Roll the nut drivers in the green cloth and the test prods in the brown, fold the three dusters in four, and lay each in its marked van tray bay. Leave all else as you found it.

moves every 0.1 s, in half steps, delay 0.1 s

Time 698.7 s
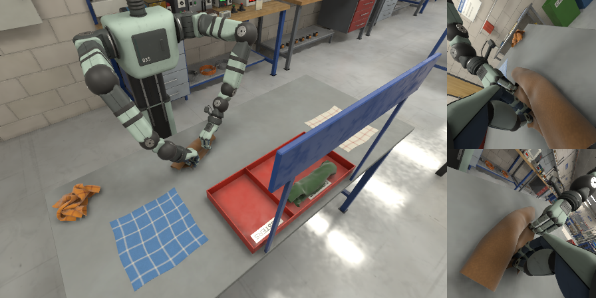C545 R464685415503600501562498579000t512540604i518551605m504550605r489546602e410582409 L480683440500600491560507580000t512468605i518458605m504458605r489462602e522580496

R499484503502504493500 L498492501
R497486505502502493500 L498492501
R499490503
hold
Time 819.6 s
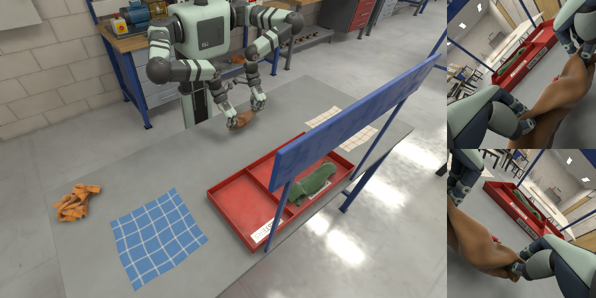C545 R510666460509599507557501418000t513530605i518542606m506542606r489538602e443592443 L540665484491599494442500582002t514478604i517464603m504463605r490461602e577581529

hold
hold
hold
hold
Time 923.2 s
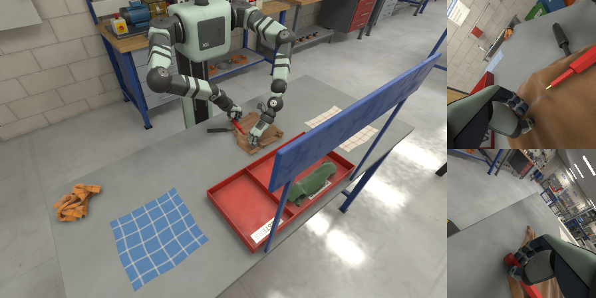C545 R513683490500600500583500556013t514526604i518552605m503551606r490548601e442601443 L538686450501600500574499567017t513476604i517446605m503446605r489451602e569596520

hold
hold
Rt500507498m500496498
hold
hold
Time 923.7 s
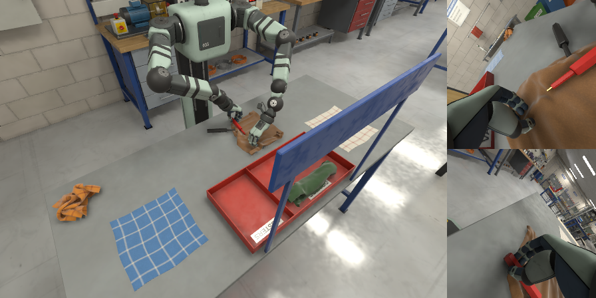C545 R513683490500600500583500556013t513526604i518552605m503550606r490549601e442601443 L538686450501600500574499567017t513476604i517446605m503446605r489451602e569596520

Rm501497499
hold
hold
hold
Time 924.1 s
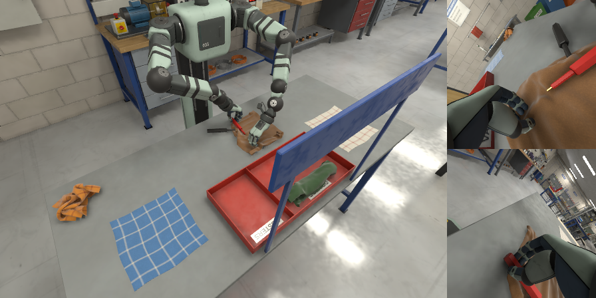C545 R513683490500600500583500556013t513526604i518552605m504550606r490549601e442601443 L538686450501600500574499567017t513476604i517446605m503446605r489451602e569596520

hold
R501494502 L502498506r500499500
R501486502e496498499 L504488505t500505501i501495501m500495501r500494500
R499482503 L503480503t500508500i501492500m500492500r500492500
R497484505 L499474504500502500500t500508500i500492500m500492499r500488500
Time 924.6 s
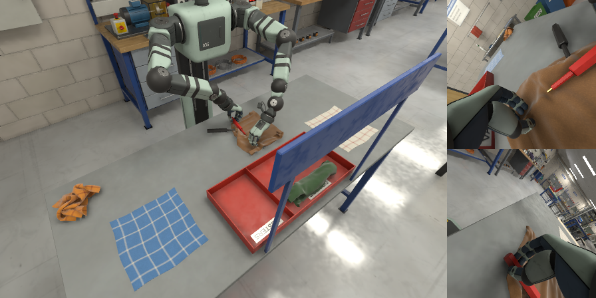C545 R513682489500600500583500556013t513526604i518552605m504550606r490549601e442600443 L538685450501600501574499567020t512477604i517445605m503445606r489449602e570595520

R499484503 L497474505m500495500
R499484503 L499474503i500497500r500493500
R499484503t500505499 L501476502
R501484502t500504499i499498499m500499499 L503478501
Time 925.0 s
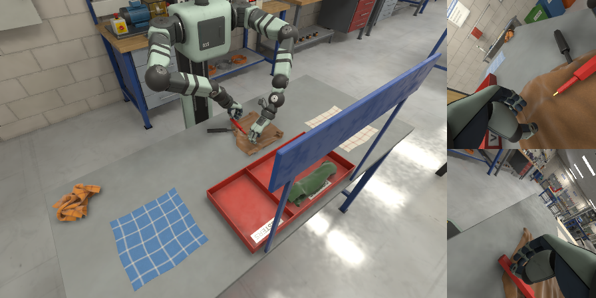C545 R513679490500600500583500556004t513532603i518548604m504548605r490549601e441598442 L538680451501600501575499567035t512484604i517437605m503437605r489437602e571591521

Rt499497502i500500501m500498501r500498501 L501486504
Rt499498502i500499501m500497501r500496501
Rt499499502i500499501 L499498503
Rt500503501i500496500m500496500r500495500 L499498503
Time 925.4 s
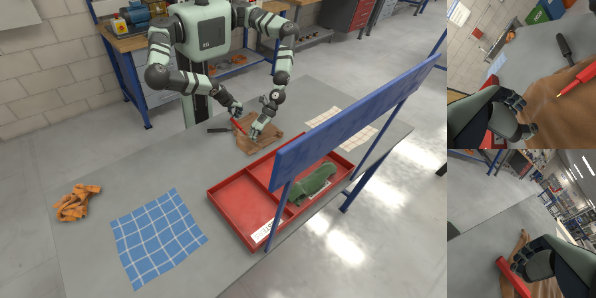C545 R513677490500600500583500556003t513531604i518548605m504546605r490546603e441597442 L539677451501600501574499567036t512485604i518436605m503437606r489436602e572589521

R502498499500508500500t500505500i500495500 L513494513500494500500
R506496498500516500500t500505500 L530490528500488500500
R510496497500522500500t501511496i500494498m500497498 L541488537498484501500
R510496499500524500500t503522489i499488494m500493496 L544488538498482501500
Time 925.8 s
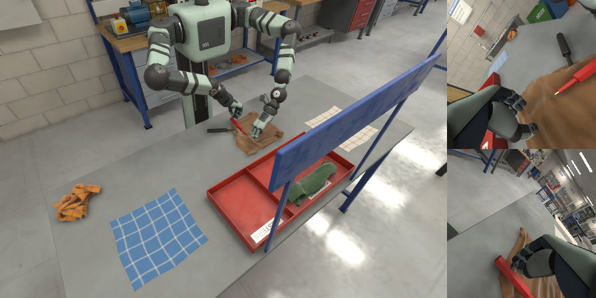C545 R514676489500600500587500549000t513535605i518544606m504543605r490542602e441597442 L543676454501600501570499571036t512485604i518436605m503437606r489436602e577586527

R510496497500522500500t503521490m500493497 L543488536500482500500
R509496495497522499500t501511496i499493497m500497499 L543488536500482500500
R509496495497524499500t501501500i499498499m500499500 L541488535500482500500
R510496497500524500500t501500500i499499500 L543488536500482500500e529494545
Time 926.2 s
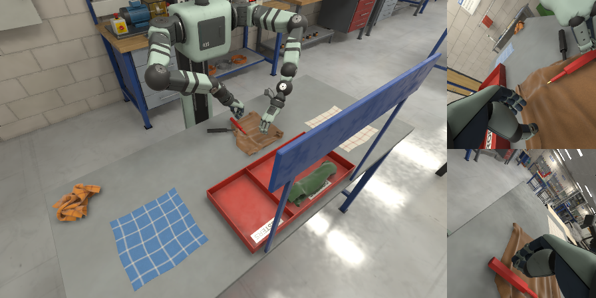C545 R516676488500600500593500536000t512540603i519543605m503541605r490542602e441598442 L551673461500600500561500579036t512485604i518436605m503437606r489436602e583584534

R510496497500522500500t500501499m500499500 L543488536500482500500e528498548
R509496495500522500500 L541488537500482500500
R507496496500522500500 L541488535500482500500
R507496496500524500500t500503499 L541488535500482500500
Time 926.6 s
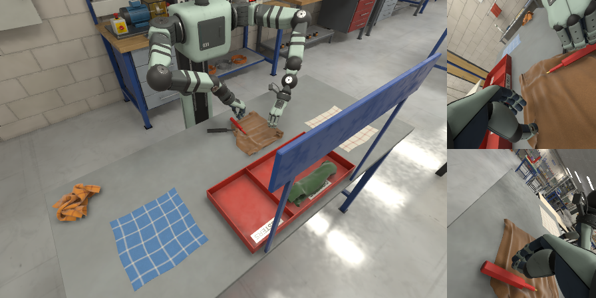C545 R518675487500600500598500519000t512537604i518544606m503541605r490542602e443598442 L560671469500600500550500587036t512485604i518436605m503437606r489436602e589583545

R507496496499524498500e508510504 L541488537500484500500
R509496495499522498500 L541488535500484500500
R520500496498524501500 L539492536501480502500
R535502499498530501500 L536496539501478502500
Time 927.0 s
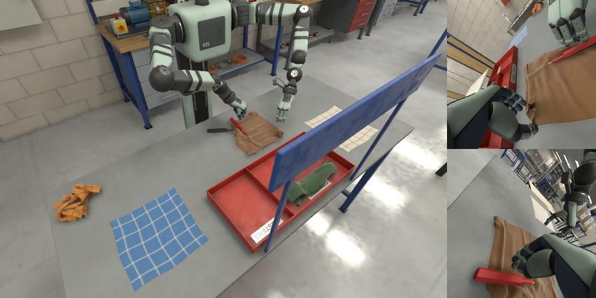C545 R521675485500600500600500499000t512537604i518544606m503541605r490542602e447600443 L571668477500600500536500593036t512485604i518436605m503437606r489436602e593580557

R544500500500532500500 L536498541501478502500
R546500500500532500500 L534500541501478502500
R546502500498532501500i499497499 L534500539501478502500
R546502500497532499500e562518528 L532498540501476502500e505510549
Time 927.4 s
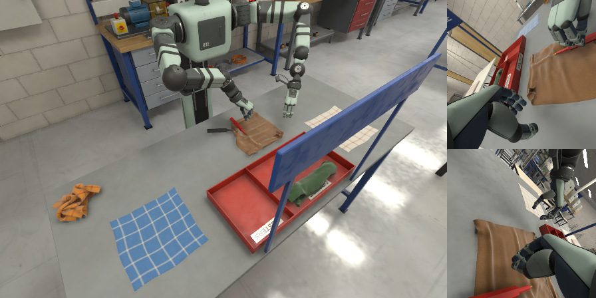C545 R529675485500600500598500478000t512537604i518544606m503541605r490542602e457601446 L578668485498600500522500598036t512485604i518436605m503437606r489436602e595580565

R546500500499532498500 L532498540501476502500
R544500498500532500500t501504499 L534498539501478502500
R544500498500532500500 L534498539499478503500
R544502500499532498500t501503499i500498499 L532498540501478502500
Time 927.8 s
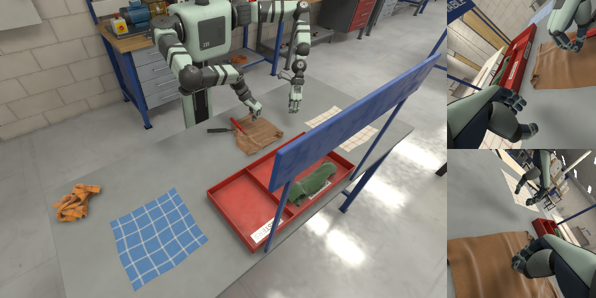C545 R540676485500600500589500455000t512537604i518544606m503541605r490542602e470604453 L586668493496600500505500600036t512485604i518436605m503437606r489436602e596581576

R544500500497532499500 L532498540501476502500
R544500498498532501500 L531498538501476502500
R544500498500532500500t500503499 L532498540501478504500
R544500498499532498500 L531498538501478502500
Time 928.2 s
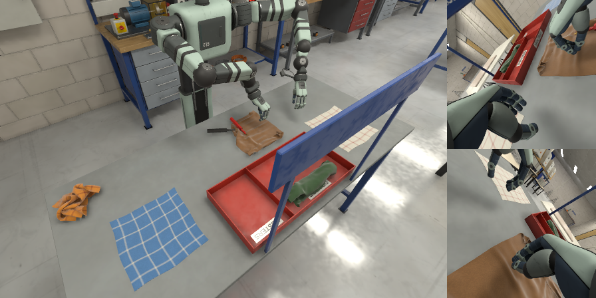C545 R552676485499600500574500433000t512537604i518544605m503541605r490542602e485607466 L594668503494600499485500599036t512485604i518436605m503437606r489436602e595582588

R530500501499522498500 L521498527500484500500
R509500501500508500500 L508498510500494500500
R497498499 L498498501
hold
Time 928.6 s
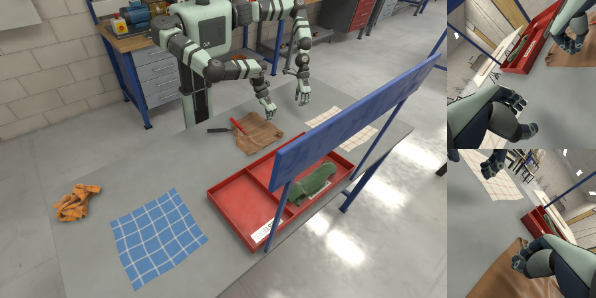C545 R557677485500600500564500424000t512537604i518544605m503541605r490542602e489607471 L598668508493600498476500597036t512485604i518436605m503437606r489436602e594583592

hold
hold
hold
R495498504
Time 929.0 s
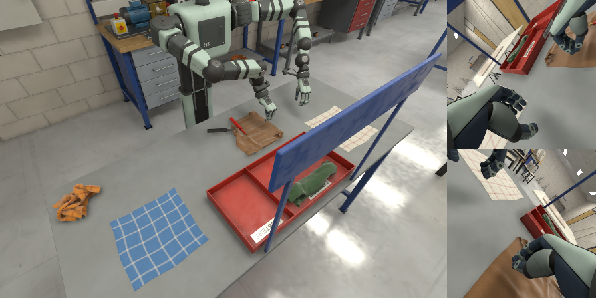C545 R557677484500600500565500424000t512537604i518544605m503541605r490542602e489607471 L598668507493600498476500597036t512485604i518436605m503437606r489436602e594583592

hold
hold
hold
hold
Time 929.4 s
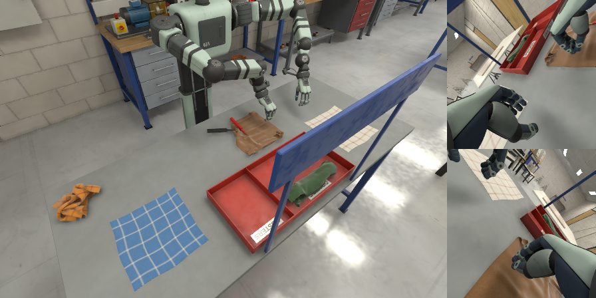C545 R557677485500600500565500424000t512537604i518544605m503541605r490542602e489607471 L598668507493600498476500597036t512485604i518436605m503437606r489436602e594583592

R483496499500486500500t500502499m500500499e481504479
R466496500500472500500t500496500i500504500m500506500r499506500
R458496501499468498500t500486501i501512501m500512501r500514500
R460496500500468500500t500481501i500515500m500521502r500517500
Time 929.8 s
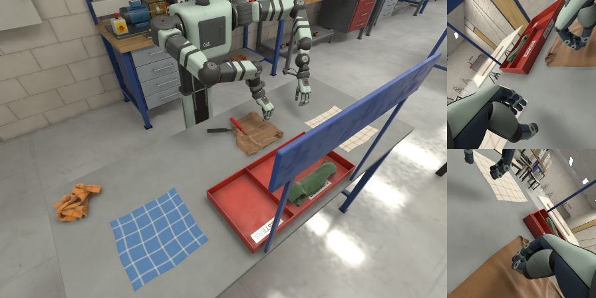C545 R552676485500600500576500435002t512533604i518548605m503546605r489548602e483607463 L598668507493600498476500597036t512485604i518436605m503437606r489436602e594583592

R461496502500466500500i500513500m500514500
R463494502500466500500m500509499r500508500
R461496502500466500500
R460496500500466500500e447488465
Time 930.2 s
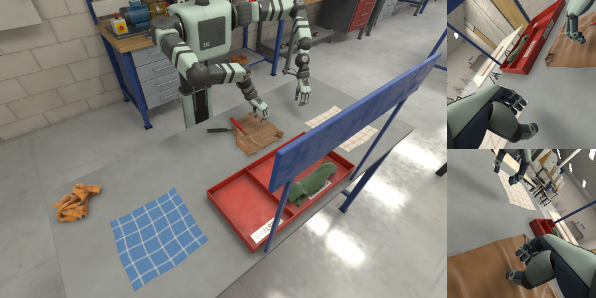C545 R545675485500600499589500454030t512518605i518560606m503560605r489561602e475604456 L598668507493600498476500597036t512485604i518436605m503437606r489436602e594583592

R460496500502466499500
R460496500503468501500
R461496502500468500500
R463496502500466500500
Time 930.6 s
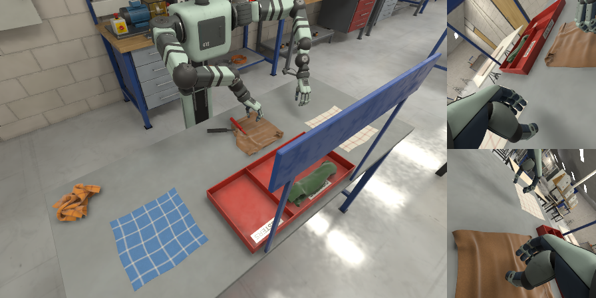C545 R536675485500600499598500480031t512517605i518561606m503561605r489562602e462599447 L598668507493600498476500597036t512485604i518436605m503437606r489436602e594583592

R464500499500466500500
R464502499500466500500e453498484
R464502499502464499500
R464502499502466499500
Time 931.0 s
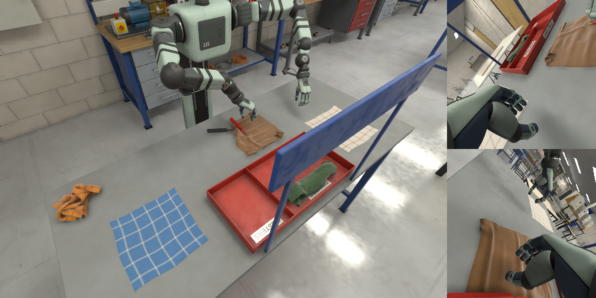C545 R529675485500600499600500503031t512517605i518561606m503561605r489562602e454598444 L598669507493600498476500597036t512485604i518436605m503437606r489436602e594583592

R463502497500466500500
R464504499501464502500
R466502498501466502500
R465504497500466500500
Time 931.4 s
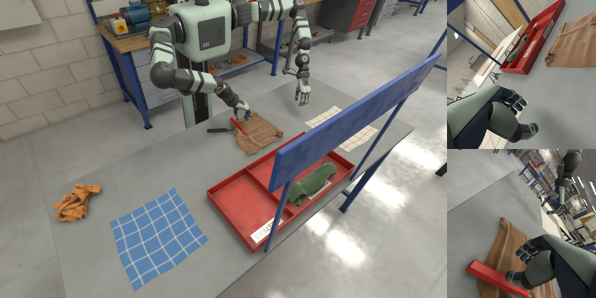C545 R522676484500600500595500530031t512517605i518561606m503561605r489562602e446596442 L598668507493600498476500597036t512485604i518436605m503437606r489436602e594583592

R466504498500466500500e476498497
R466502498500468500500
R477502499500480500500
hold
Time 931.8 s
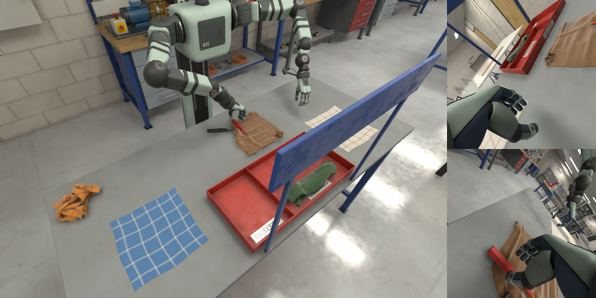C545 R515677483501600499585500552031t512517605i518561606m503561605r489562602e440594441 L598668507493600498476500597036t512485604i518436605m503437606r489436602e594583592

hold
hold
hold
hold
hold
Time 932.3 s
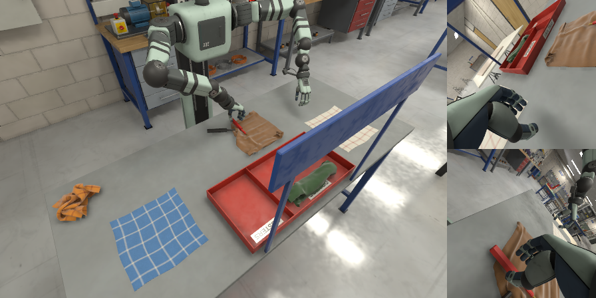C545 R515677483500600499585500552031t512517605i518561606m503561605r489562602e440594441 L598668507493600498476500597036t512485604i518436605m503437606r489436602e594583592

R497500499
hold
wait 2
R500508500502498499500
R504516499502494499500
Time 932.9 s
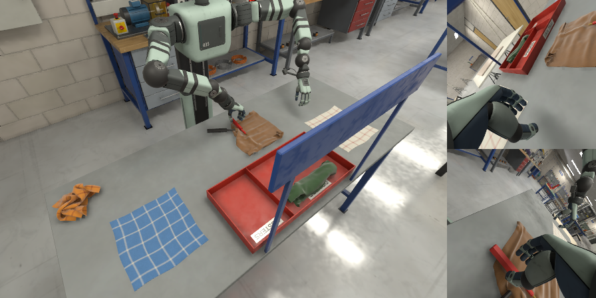C545 R515677483500600499585500553031t512517605i518561606m503561605r489562602e440595442 L598668507493600498476500597036t512485604i518436605m503437606r489436602e594583592

R506520498500494500500
R506520498501494502500
R502512499
hold
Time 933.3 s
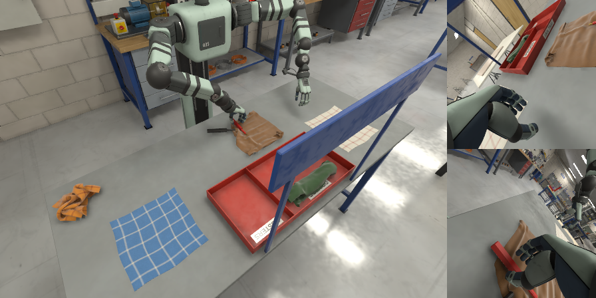C545 R517681483500600500583500556031t512517605i518561606m503561605r489562602e443596442 L598668507493600498476500597036t512485604i518436605m503437606r489436602e594583592

hold
hold
R496500501
R498504501
R498506501499500498500
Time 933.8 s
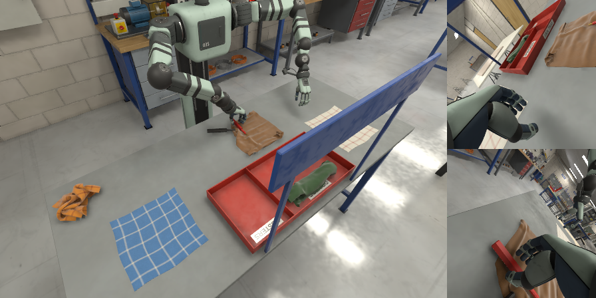C545 R517682483500600500583500556031t512517605i518561606m503561605r489562602e443597442 L598668507493600498476500597036t512485604i518436605m503437606r489436602e594583592

R498506501
R496506501
R496506501
R498506501
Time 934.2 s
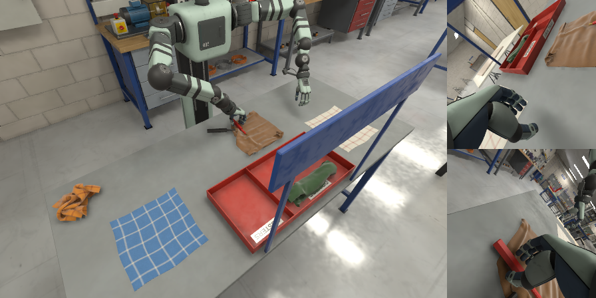C545 R517683483500600500583500556031t512517605i518561606m503561605r489562602e443598442 L598668507493600498476500597036t512485604i518436605m503437606r489436602e594583592

R498506501
R498504501
hold
hold
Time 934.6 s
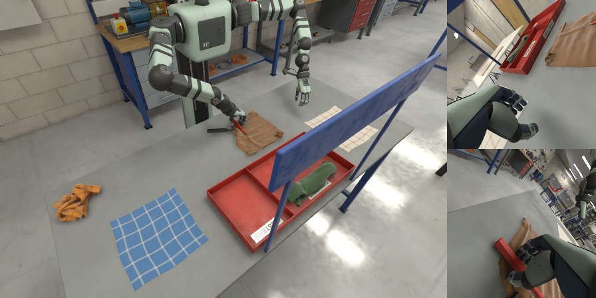C545 R517685483500600500583500556031t512517605i518561606m503561605r489562602e444599443 L598668507493600498476500597036t512485604i518436605m503437606r489436602e594583592

Rt500503500i500498500m500499500r500498500
Rt500507500i500494500m500495500r500494500
hold
Rt500506500i500494500m500495500r500494500
Rt500505500i500494500m500495500r500494500
Rt501500500i500499500m500495500r500494500
